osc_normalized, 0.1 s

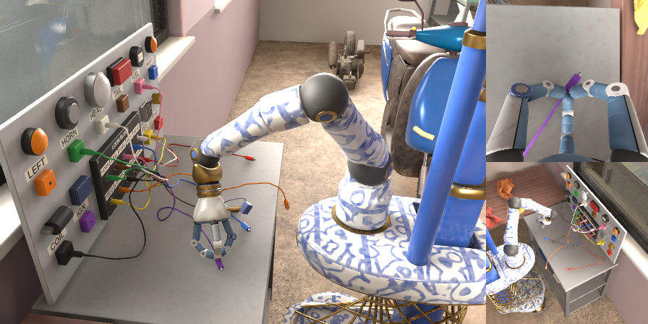R 423 235 27, -18 49 -85, 67 70 27, 5, tips 0 -11 132, 12 7 130, -6 5 133. Base. Camera 264 972 742, 11 -85 -51, -99 -13 1

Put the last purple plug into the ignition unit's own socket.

[0.001, 0.000, 0.037, 0.000, 0.000, 0.000, 1.00, 0.000, 0.000, 0.000, 0.000, 0.000, 0.000, 0.007, 0.000, 0.001, 0.000, 0.000, 0.000]
